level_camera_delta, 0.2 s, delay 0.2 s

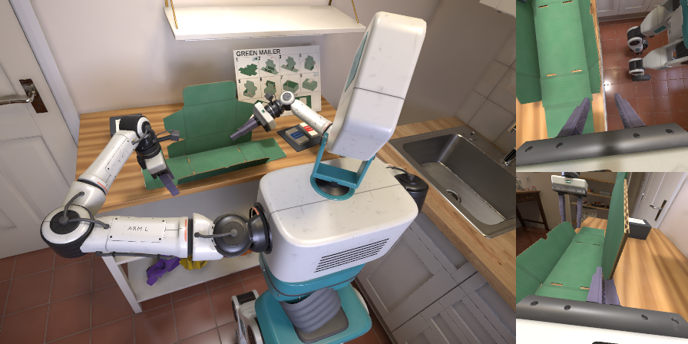R -31 717 904, -80 47 -37, -42 1 91, 2. L -217 726 637, 23 97 11, 41 1 -91, 60. Base. Camera 767, 7 71 70, 100 -9 0

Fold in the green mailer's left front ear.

R500502501500500500498 L550500466499500500500 B500500500
